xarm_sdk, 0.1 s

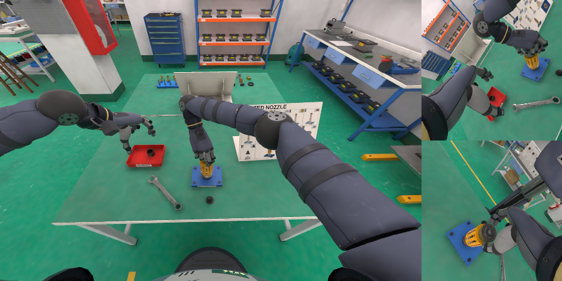R 495 22 181, -1 0 -100, -89 -45 1, 53, tips 15 13 125, 24 80 125, 6 81 125, -10 40 66, -22 39 60. L 466 240 309, 0 0 -100, -87 49 0, 80, tips 15 1 125, 24 -94 126, 6 -94 125, -10 -41 67, -21 -39 60. Base. Head 0 48. Camera 129 1 685, 67 0 -74, 0 -100 0
right.set_servo_cartesian([495.2, 21.6, 180.6, 179.4, 0.6, -63.3])
right.set_gripper_position(468)
right.move_thumb(15.0, 12.7, 124.5)
right.move_index(24.1, 80.1, 125.5)
right.move_middle(6.3, 80.8, 125.4)
right.move_ring(-10.1, 40.2, 66.0)
right.move_little(-21.6, 38.9, 59.7)
left.set_servo_cartesian([465.7, 240.1, 308.7, 179.9, 0.0, -119.6])
left.set_gripper_position(713)
left.move_thumb(15.3, 1.2, 124.5)
left.move_index(24.2, -94.2, 125.8)
left.move_middle(6.4, -94.4, 125.2)
left.move_ring(-9.7, -40.5, 66.5)
left.move_little(-21.0, -38.7, 59.9)
base.move(0.0, 0.0, 0.0)
head.move(0.0, 48.0)

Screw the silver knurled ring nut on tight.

right.set_servo_cartesian([496.8, 19.7, 181.3, 179.7, -0.4, -61.9])
right.set_gripper_position(469)
right.move_thumb(15.1, 12.6, 124.5)
right.move_index(24.1, 81.1, 125.4)
right.move_middle(6.4, 81.6, 125.3)
right.move_ring(-10.2, 40.2, 65.4)
right.move_little(-21.4, 38.8, 59.7)
left.set_servo_cartesian([465.9, 239.2, 309.2, 179.9, 0.0, -119.6])
left.move_thumb(15.4, 1.1, 124.6)
left.move_index(24.2, -94.4, 125.8)
left.move_middle(6.3, -94.5, 125.2)
left.move_ring(-9.7, -40.6, 66.6)
left.move_little(-21.2, -39.1, 59.5)
